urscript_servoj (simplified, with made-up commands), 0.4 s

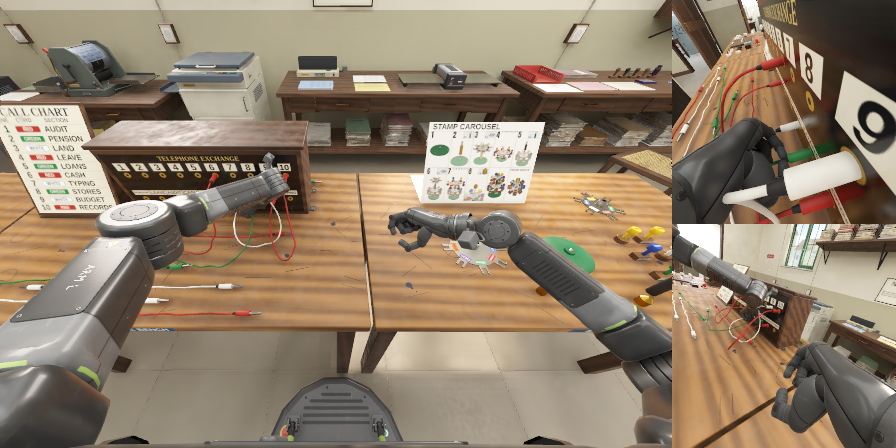R joints 30 55 -34 111 88 -43 -3, 447 -154 157, 1 52 -85, 77 53 34, 7, tips 18 31 106, 18 63 108, 7 44 74, -10 40 66, -21 39 59. L joints 78 20 -96 53 43 -85 146, 658 284 70, 42 4 -91, 8 -100 0, 0, tips 16 -38 106, 19 -53 108, 7 -45 63, -10 -43 56, -22 -42 51. Torso joints 319. Base. Head 0 46. Camera 79 -1 610, 68 0 -73, 0 -100 0
right: servoj([0.5303, 0.9680, -0.5942, 1.9383, 1.5400, -0.7578, -0.0483])
right: rq_move(236)
right: set_thumb([0.018, 0.031, 0.106])
right: set_index([0.018, 0.063, 0.108])
right: set_middle([0.007, 0.044, 0.074])
right: set_ring([-0.010, 0.040, 0.066])
right: set_little([-0.021, 0.039, 0.059])
left: servoj([1.3608, 0.3543, -1.6807, 0.9301, 0.7517, -1.4812, 2.5452])
left: rq_move(255)
left: set_thumb([0.016, -0.038, 0.106])
left: set_index([0.019, -0.053, 0.108])
left: set_middle([0.007, -0.045, 0.063])
left: set_ring([-0.010, -0.043, 0.056])
left: set_little([-0.022, -0.042, 0.051])
set_torso([0.319])
set_base([0.000, 0.000, 0.0000])
set_head([0.0011, 0.7999])

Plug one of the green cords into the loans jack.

right: servoj([0.5321, 0.9663, -0.5948, 1.9354, 1.5408, -0.7594, -0.0493])
right: set_index([0.018, 0.063, 0.107])
left: servoj([1.2814, 0.3515, -1.5032, 0.9186, 0.6062, -1.5158, 2.4804])
left: rq_move(254)
left: set_thumb([0.019, -0.052, 0.099])
left: set_index([0.021, -0.039, 0.100])
left: set_ring([-0.011, -0.043, 0.056])
set_base([0.001, 0.000, -0.0007])
